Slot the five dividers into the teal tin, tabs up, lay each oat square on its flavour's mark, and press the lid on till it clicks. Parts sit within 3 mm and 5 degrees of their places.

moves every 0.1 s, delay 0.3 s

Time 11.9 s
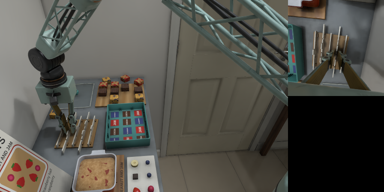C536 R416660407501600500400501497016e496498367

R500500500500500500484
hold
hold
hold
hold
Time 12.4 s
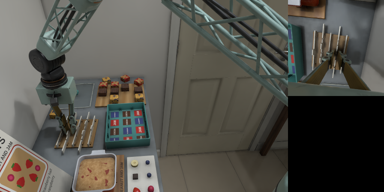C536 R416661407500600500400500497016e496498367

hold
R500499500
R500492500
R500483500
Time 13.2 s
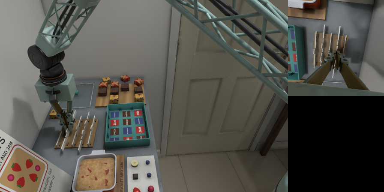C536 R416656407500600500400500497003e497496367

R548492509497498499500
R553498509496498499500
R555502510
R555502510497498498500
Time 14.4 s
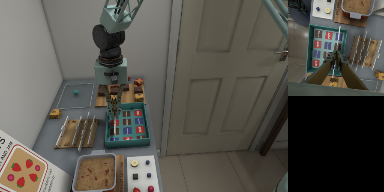C536 R469646416499600493401498490003e527470376

hold
hold
R500506500
R500512501
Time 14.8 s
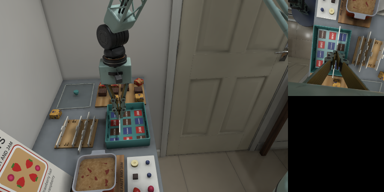C536 R472646416501600493401500490003e529469377

R500514503
R500509504501500500500
R500506503503500501500
R499507501504500501500
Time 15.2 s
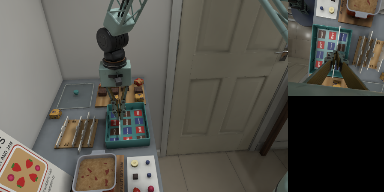C536 R472650416501600493401500490003e528471378

R500510500505500500500
R500513499504500500500
R500515499
R500515500
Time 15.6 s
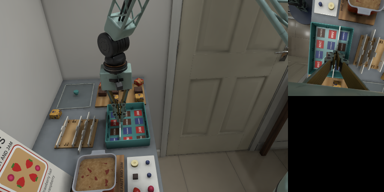C536 R472653417500600497401500490003e526472378

R500515500
R500512500
R500508500
hold
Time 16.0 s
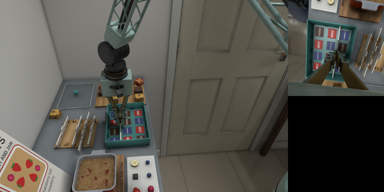C536 R472659417500600500401500490003e524475378

hold
hold
R500502500500500500510
hold
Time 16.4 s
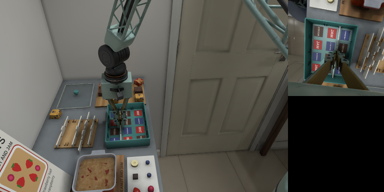C536 R472661417500600500401500490003e522477379

hold
hold
hold
hold
R500498500
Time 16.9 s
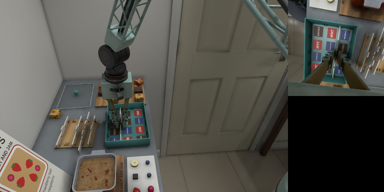C536 R472661417500600500401500490016e522477379

R500492500
R500484499
R498473499
R494467499
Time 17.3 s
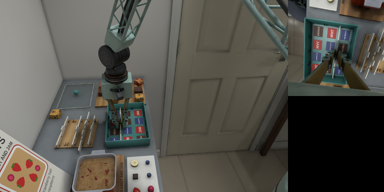C536 R472661417500600500401500490016e522477379

R482470496500501499500
R469481493500502499500
R457494491500502499500
R452500489499502500500
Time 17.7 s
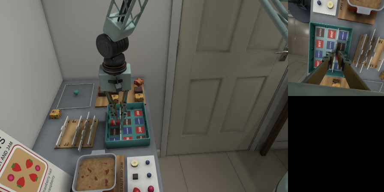C536 R470650416499600500401499490016e526471375

R448504488500503500500
R449505488500503501500
R455504490500502501500
R464503492500502502500
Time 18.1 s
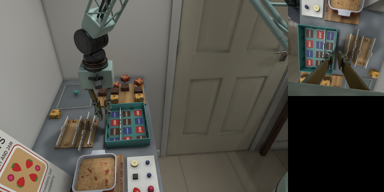C536 R453647412501600500400501493016e520473370

R475502494500501502500
R484501496
R493501499
hold
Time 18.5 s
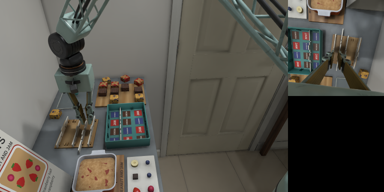C536 R435648408502600500400502497016e510482367

R500500500
hold
hold
hold
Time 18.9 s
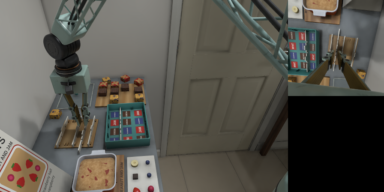C536 R432648408501600500400501496016e508483366

R500508500
R500516500
R500524500
R500525500
R500521500
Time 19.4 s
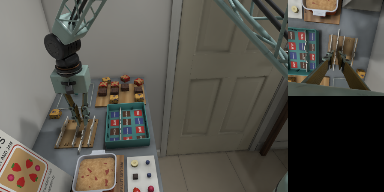C536 R432649408500600500400500496016e508483367

R500514500
R500506500
hold
hold
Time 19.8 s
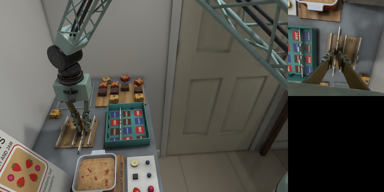C536 R432659408501600500400501496016e504489369

hold
R500500500500500500484
hold
hold
hold
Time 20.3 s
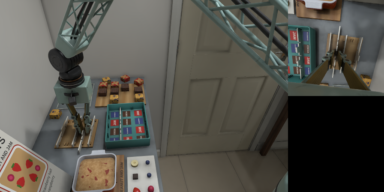C536 R432660408500600500400500496016e503490369

hold
hold
R500496500
R500489500
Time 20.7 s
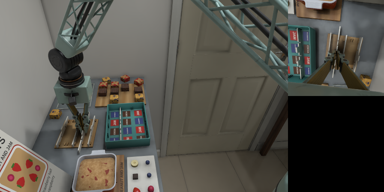C536 R432660408500600500400500496003e503490369

R502477500
R504467501
R514466502
R528474505498499499500
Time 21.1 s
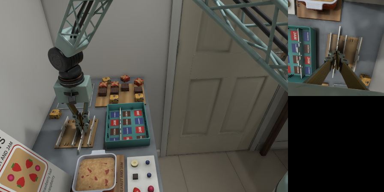C536 R432658408500600500400500496003e504489369

R541487508498498499500
R550496510497498499500
R554500510497498499500
R555502511497498498500
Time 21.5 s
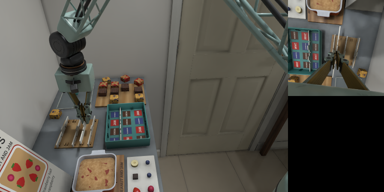C536 R438646409500600500400500496003e512479367

R554502510497498498500
R554502510497498497500
R550501510498498498500
R544502509498498498500
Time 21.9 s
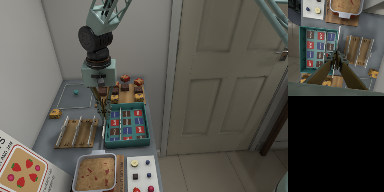C536 R460645413498600497400498493003e524471372

R534502506
R523501504
R512500502
hold
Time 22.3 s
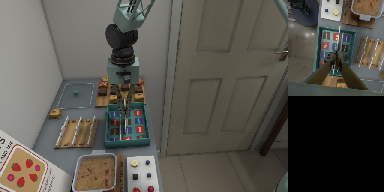C536 R480646417499600494401498490003e534466377

hold
hold
R500508500
R500514501
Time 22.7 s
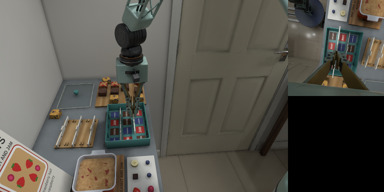C536 R487646418500600493401499490003e537465379

R500514503
R500508504501500500500
R500506503503500501500
R500507500504500501500
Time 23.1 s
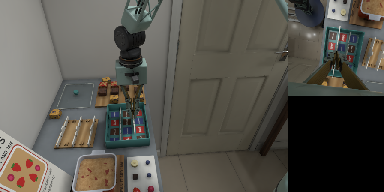C536 R487649418501600493401500490003e535467380

R500510499505500500500
R500512499504500500500
R500515499
R500515499
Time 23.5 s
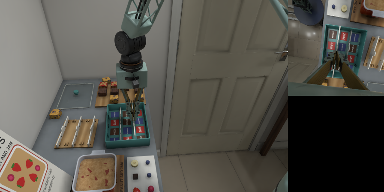C536 R487652419500600496401500490003e534468380

R500515500
R499513500
R500507500
hold
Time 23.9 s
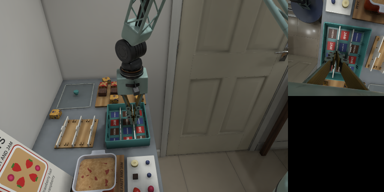C536 R487658418500600500401500490003e531471381

hold
R500503500500500500510
hold
hold
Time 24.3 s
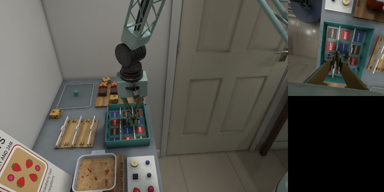C536 R487661418500600500401500490003e530473382

hold
hold
hold
R500495500
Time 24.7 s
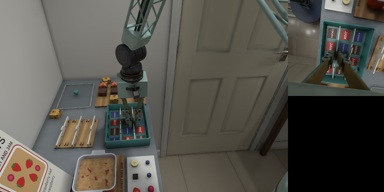C536 R487661418500600500401500490016e529473382

R500486500
R498475499
R495466499
R484467496
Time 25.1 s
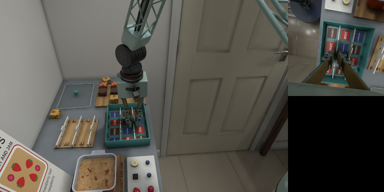C536 R487661418500600500401500490016e530473382

R468478493500502499500
R453492489
R446500488500502499500
R444503487500503500500
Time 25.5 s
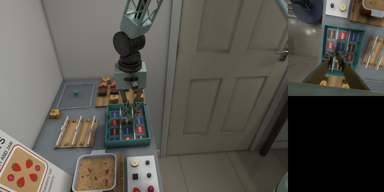C536 R484649418499600500401499490016e534465376

R444504487500503501500
R447505488500502502500
R453504489500502502500
R463503492
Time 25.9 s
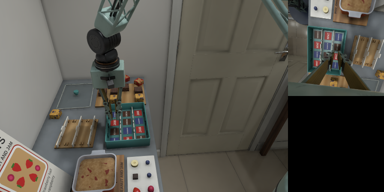C536 R463647413501600500400501494016e524470371

R475502494
R487501497
hold
R499501500
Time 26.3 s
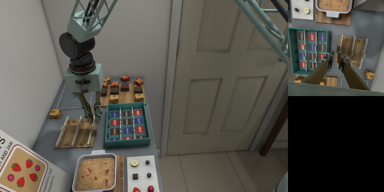C536 R445648409502600500400502496016e513478367

hold
hold
R500507500
R500515500
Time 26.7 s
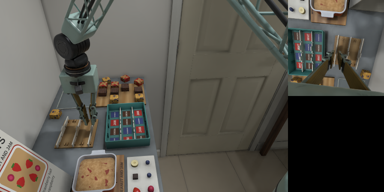C536 R440648408501600500400501496016e512479367

R500524500
R500526500
R500521500
R500514500
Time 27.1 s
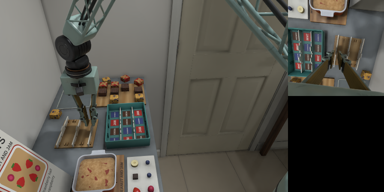C536 R440651408500600500400500496016e511481368

R500506500
hold
hold
R500500500500500500484
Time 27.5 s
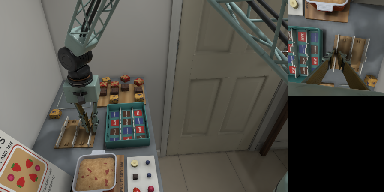C536 R440660408500600500400500496016e507486370

hold
hold
hold
hold
hold
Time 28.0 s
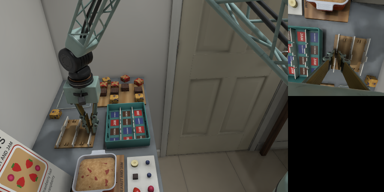C536 R440660408500600500400500496012e507486370

R500498500
R500491500
R500483500500501500500
R502472501500502500500
R505467503500504500500
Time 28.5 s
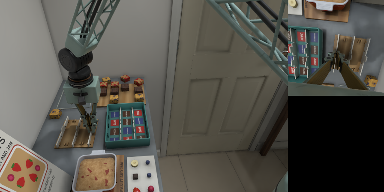C536 R440660408500600500400500496003e507486370

R509471506499510500500
R512483508499516500500
R515493510499519500500
R517496510499520501500
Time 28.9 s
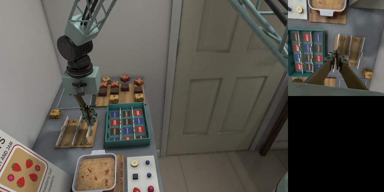C536 R442648409499600501400499501003e512479368

R516498511499520501500
R516500511499519500500
R516500511499519500500
R516501510500520500500
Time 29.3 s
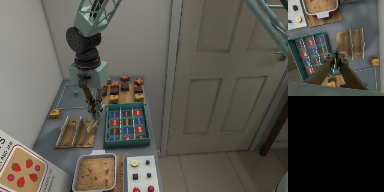C536 R448645413498600500404498529003e518475369

R516500511500520501500
R517501511500519501500
R517501511499519501500
R516501510499519500500
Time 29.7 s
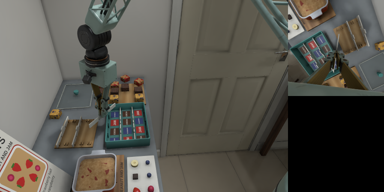C536 R454645417496600499416497555003e522473372

R516501510499519500500
R516500510499520500500
R516500511499520501500
R516501511499519501500
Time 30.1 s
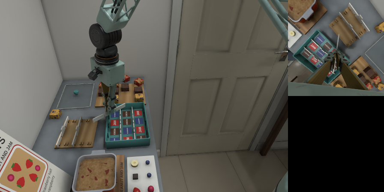C536 R461645422495600499435497576003e526471376

R516501511499519501500
R516501511499519500500
R517501511498519500500
R517501511498518500500
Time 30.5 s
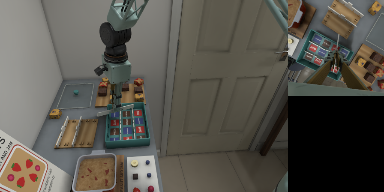C536 R468646426493600499459498591003e531470379

R516501510499514500500
R512501508500507500500
R507500504500503500500
hold
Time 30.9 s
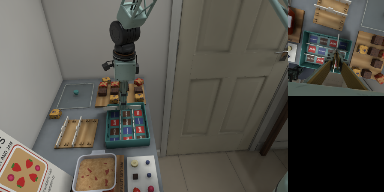C536 R475646431492600499485500599003e535469382

R501500500
hold
hold
hold
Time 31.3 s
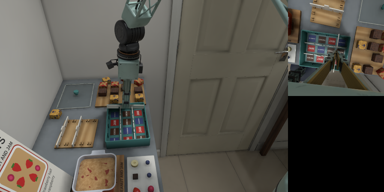C536 R478646432491600499490500599003e537468384

R500507500
R500513500
R501513500
R504508500500500499500
R503505500501500498500
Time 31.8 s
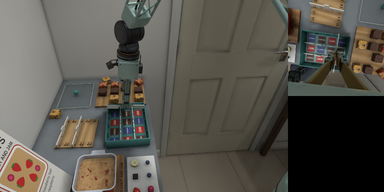C536 R478646432491600499489500599003e537469384

R500507500501500496500
R499511500501500494500
R499514500501500494500
R499517500
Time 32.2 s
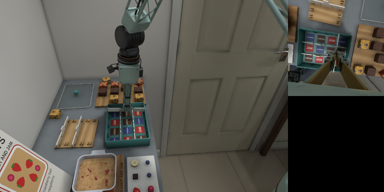C536 R478651432492600499489500599003e535471386

R499518500
R500514499
R500513499
R500509500
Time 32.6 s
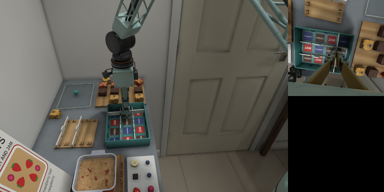C536 R478656432500600500489500599003e529476386

hold
hold
R500501500500500500510
hold
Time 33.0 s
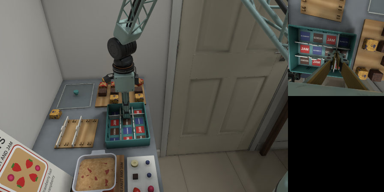C536 R478661432500600500490500599003e527479388

hold
hold
hold
hold
